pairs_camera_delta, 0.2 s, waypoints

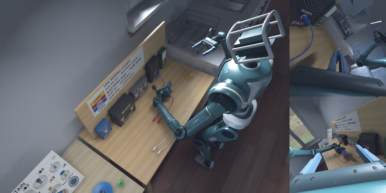R 378 -319 1395, -85 52 -10, -43 -56 71, 110. L 190 -92 1524, 50 -63 60, 64 -20 -74, 9. Base. Camera 1314, -7 -58 -81

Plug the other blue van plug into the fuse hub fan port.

R: position x=+0 y=+0 z=+0 | L: position x=-15 y=-1 z=-5 rotation rx=-0.4 ry=+2.1 rz=-8.8 grip=-9 | base forward=+0 left=+0 turn_left=+0.0
